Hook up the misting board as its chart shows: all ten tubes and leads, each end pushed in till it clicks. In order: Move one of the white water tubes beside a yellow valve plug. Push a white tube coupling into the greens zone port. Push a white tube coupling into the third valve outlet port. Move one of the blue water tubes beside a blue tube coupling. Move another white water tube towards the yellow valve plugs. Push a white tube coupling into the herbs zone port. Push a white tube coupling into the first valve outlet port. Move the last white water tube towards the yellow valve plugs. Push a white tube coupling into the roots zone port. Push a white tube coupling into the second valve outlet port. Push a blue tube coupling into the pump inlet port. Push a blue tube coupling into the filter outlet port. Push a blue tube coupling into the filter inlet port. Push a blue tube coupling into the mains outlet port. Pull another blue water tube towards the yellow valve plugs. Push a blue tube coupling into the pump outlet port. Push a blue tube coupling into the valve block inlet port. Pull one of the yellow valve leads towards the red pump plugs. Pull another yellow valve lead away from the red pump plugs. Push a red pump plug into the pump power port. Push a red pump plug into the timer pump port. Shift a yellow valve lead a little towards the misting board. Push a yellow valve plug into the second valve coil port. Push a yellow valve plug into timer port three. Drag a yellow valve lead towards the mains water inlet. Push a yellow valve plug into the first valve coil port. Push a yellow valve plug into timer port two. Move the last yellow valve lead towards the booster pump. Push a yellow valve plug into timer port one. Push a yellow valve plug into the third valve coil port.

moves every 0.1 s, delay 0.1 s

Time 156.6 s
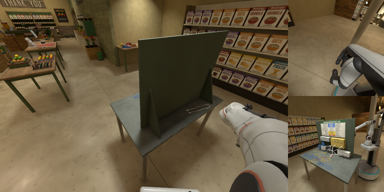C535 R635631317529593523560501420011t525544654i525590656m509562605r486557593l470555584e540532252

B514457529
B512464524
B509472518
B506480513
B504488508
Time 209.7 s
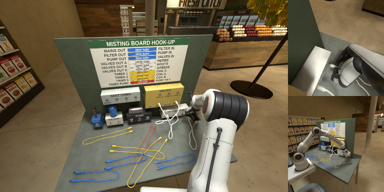C535 R598677423455585527589542517000t524552654i526580657m509564588r486562579l468560572e565554315

R499498503
hold
Rt503514493i503487492l501499500
Rt503516492i503484491
Rt504519490i503482489
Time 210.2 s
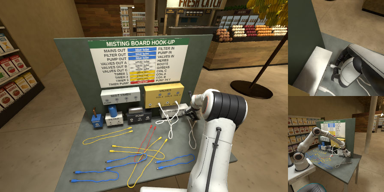C535 R598677424455585528589542517000t524552654i527580657m509564588r486562579l469559572e565554315

R499498501500501500500t504522488i504479487
R498498504499502500500
R496496507498502499500
R497497508498503499500t506521488
R498498508498503499500
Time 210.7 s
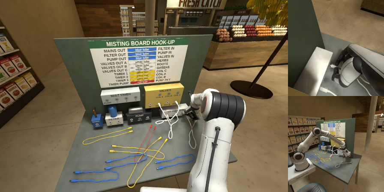C535 R597676426456586527590542513000t523553654i526581657m509564588r486562579l469559572e564556317

R498498508498503500500
R498498509499502500500
R498498510t505521488
R498498509
hold
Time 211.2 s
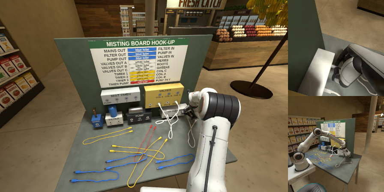C535 R597676428458587527590542508000t521553654i526581657m509564588r486562579l469559572e564557319

R498499506
hold
hold
R499499502
R500500499t505516492i503483490
Rt502505498i501494497
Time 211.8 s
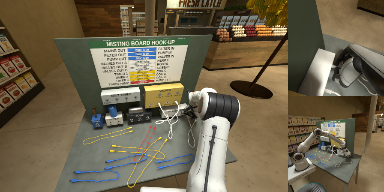C535 R597676428458586527590542508000t521553654i526581657m509564588r486562579l469559572e564557318

Rt500499500i500501500
Rt500499500
Rt500498500i500502500
Rt500497500i500503500
Rt501494501i500506500m500499503r500499502l500499502
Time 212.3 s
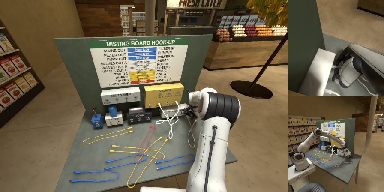C535 R597676427458587527590542509002t520551654i526584657m509564588r486562579l469559572e564557318

Rt502492501i499507500m500499508r500500505
Rt503495501i499504500m500499508r500499506l500499506
Rm500500509r500497509l502496506
Rm500500508r500497507l502498507
Rt501500500m500500503r500499503l501499506
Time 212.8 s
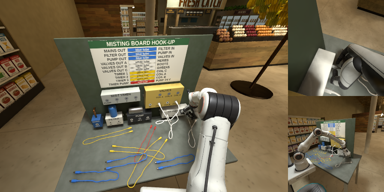C535 R597676427458587527590542509011t523544655i525590657m509562601r486558590l470555580e564557318

Rm500500503r500500503
Rm500500503
Rr500499502l501500501
Rr500499502
hold
R500499498t500498500i500502500
R501497493t500497500i500503500
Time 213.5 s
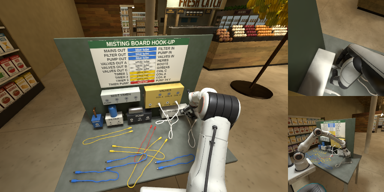C535 R597676427458587527590542509011t524543655i525590657m509562605r486557594l470555584e564557318

R503496487
R505494480
R507493473
R512488461
R516484450
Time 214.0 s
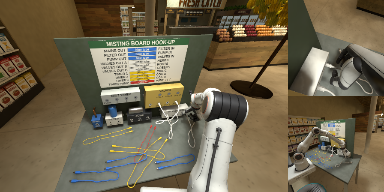C535 R600674417458587527591541509015t524541655i525593657m509562605r486557594l470555584e564550309

R517483444500500500500
R516485443500501499500
R516486443500502498500
R516487443500502497500
R516488442500502497500
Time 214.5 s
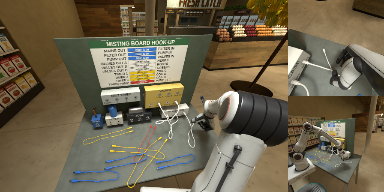C535 R610666387461587530592539507015t524541655i525593657m509562605r486557594l470555584e561537287

R516488442500502496500
R517489442501503496500
R517491443501503495500
R519494444501505493500
R520496449501506491500
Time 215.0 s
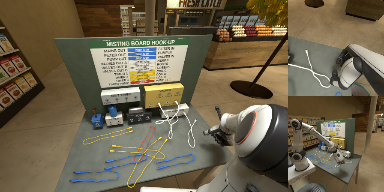C535 R620661357470589535595531504015t524541655i525593657m509562605r486557594l470555584e551532267

R514501473501506492500
R508506497501505493500
R504508511501504494500
R502508517501503495500
R500508521501503496500
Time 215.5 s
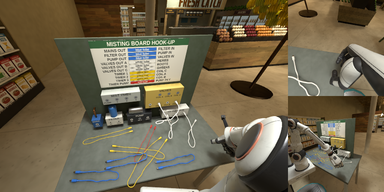C535 R626663350484590540598519496015t524541655i525593657m509562605r486557594l470555584e550532267

R499509526501503496500
R498510532501503496500
R497511537501503496500
R496513544502503495500
R495515552503503495500
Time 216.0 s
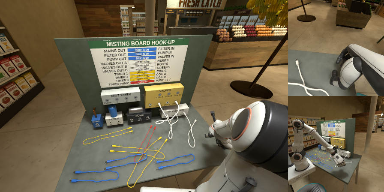C535 R625669367493590542599512491015t524541655i525593657m509562605r486557594l470555584e558535282

R494517557503503495500
R493518558502503495500
R492518556502503496500
R492518556502503496500
R494518551502503496500
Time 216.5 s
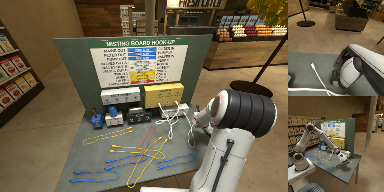C535 R622679398502589545599505486015t524541655i525593657m509562605r486557594l470555584e562548307

R495517544502502496500
R496515535502502497500
R497512525502501498500
R499508513
R500503504
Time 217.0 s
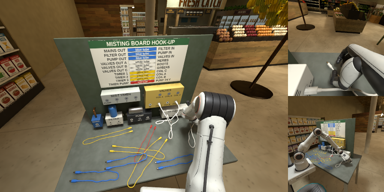C535 R620687418508588546599500483015t524541655i525593657m509562605r486557594l470555584e561559321

hold
hold
Rt500499500
R502501501500501500500
R512507510500503500500
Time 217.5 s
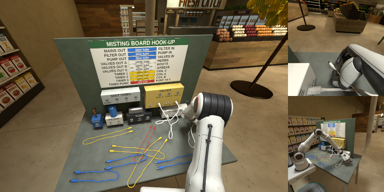C535 R620688418508588547599500483016t524540655i525593657m509562605r486557594l470555584e562559322

R519513517500504500500
R514515512500503500500t500501500
R504512503
R500509499
R500506499
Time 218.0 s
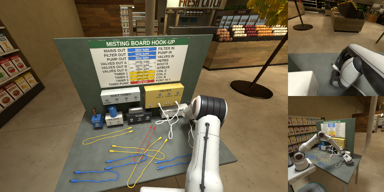C535 R626695423510588546598501478016t524540655i525593657m509562605r486557594l470555584e564567328

R500503499
hold
hold
Ri500499500
Rt500505500i500494500
hold
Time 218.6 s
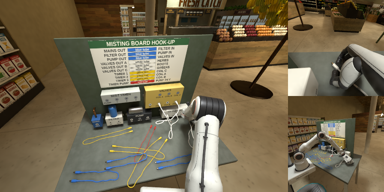C535 R626696423510588546598500478015t524541655i525592657m509562605r486557594l470555584e565568328

Ri500494500
Rt500502500i501494500
Rt500502500i501494500
Rt500503499i501494499
Rt500499499i500497499
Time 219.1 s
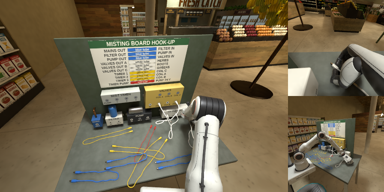C535 R626696423510588546598500478005t524546655i526582658m509562605r486557594l470555584e565568328

R500500499t500501499i500498498m499500499r500500499
R500501499t500502499i500498498m500500496r500500496l500501497
Ri500499499m500500495l501500496
R499501499i500499500m500500495r500500496l501500496
Rm500500496r500501496l500501497
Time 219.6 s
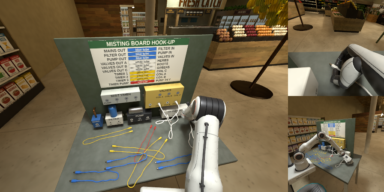C535 R626696423510588546598500478003t524547654i526580656m509562601r486557590l470556581e565568328

R500500499i500498500
Rt500502500m500500498r500501497l500501498
Rt500503500m500500497r500501497l500501498
Rt500503499i500497499m500500496r500501497l500501497
Rt500504499m500500496r499501497l500501497
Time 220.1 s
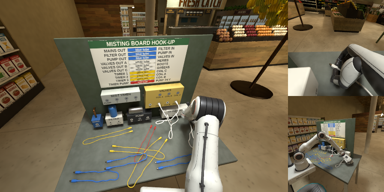C535 R626696423510588546598500478002t525548654i526580656m509563595r486558585l469558577e565568328

Rm500501496r499501497l501501497
R500499499m500501497r500501497
Rt501510496i502491495m499500500r500501499l501500500
R500498499t502517492i503484491m500500502
R500494499t503522489i504480487m500500501
